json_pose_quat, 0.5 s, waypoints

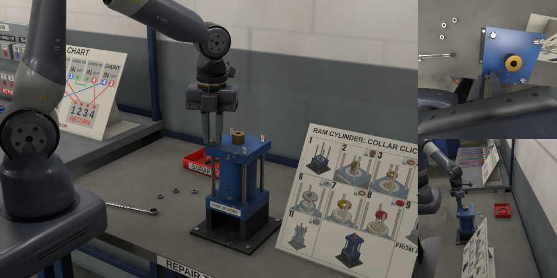R 364 -241 247, 0 0 -100, 40 -92 0, 16. Base. Camera -528 -850 665, 77 53 -36, 57 -82 -2
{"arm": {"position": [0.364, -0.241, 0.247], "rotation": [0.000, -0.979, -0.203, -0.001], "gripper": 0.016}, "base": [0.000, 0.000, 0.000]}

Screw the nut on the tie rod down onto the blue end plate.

{"arm": {"rotation": [0.000, -0.982, 0.187, -0.002], "gripper": 0.031}}
